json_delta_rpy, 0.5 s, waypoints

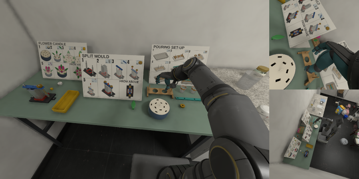R 467 47 167, 10 1 -100, 80 59 8, 54, tips 12 6 104, 20 73 105, 5 73 105. Base. Camera 21 166 553, 72 6 -69, 9 -100 0

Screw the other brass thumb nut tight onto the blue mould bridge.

{"arm": {"position": {"x": -8.7, "y": -138.3, "z": -71.1}, "rotation": {"roll": -2.4, "pitch": 1.8, "yaw": 18.5}, "thumb": {"thumb_x": 0.1, "thumb_y": -0.3, "thumb_z": 0.0}, "index": {"index_x": 0.0, "index_y": -0.4, "index_z": 0.0}, "middle": {"middle_x": 0.0, "middle_y": 0.2, "middle_z": 0.0}}}
